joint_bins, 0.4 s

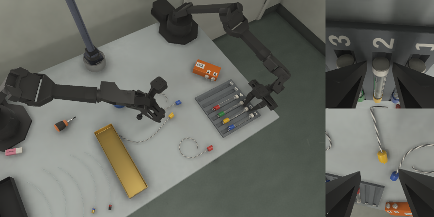R joints 52 40 58 14 52 -49, 423 57 925, 16 51 -84, -98 -4 -21, 40. L joints -5 53 49 32 87 -107, 612 412 845, -7 -55 -83, 99 -13 0, 27. Camera 738 -234 1812, -32 31 -89, 61 79 6

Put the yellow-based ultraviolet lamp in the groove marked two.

128 128 128 128 128 128 155 124 126 106 128 150 138 105
